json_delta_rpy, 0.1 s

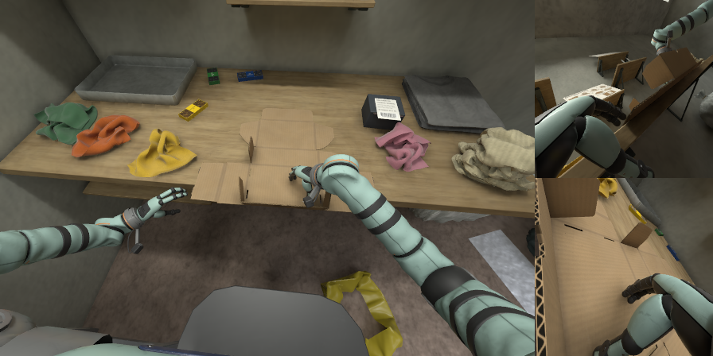R 476 -52 815, 0 -1 -100, 81 59 0, 74, tips 13 -4 104, 18 83 105, 3 82 106. L 412 321 774, 54 -62 -57, -37 43 -82, 70, tips 13 2 105, 18 -81 106, 3 -81 105. Base. Head 6 49. Camera 120 9 1374, 56 6 -82, 10 -100 -1

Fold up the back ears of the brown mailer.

{"right": {"grip": 0.94, "middle": {"middle_x": -0.1, "middle_y": 1.0, "middle_z": -0.6}}, "left": {"position": {"x": 3.3, "y": -6.5, "z": -3.2}, "rotation": {"roll": -0.1, "pitch": -0.1, "yaw": -0.5}}}
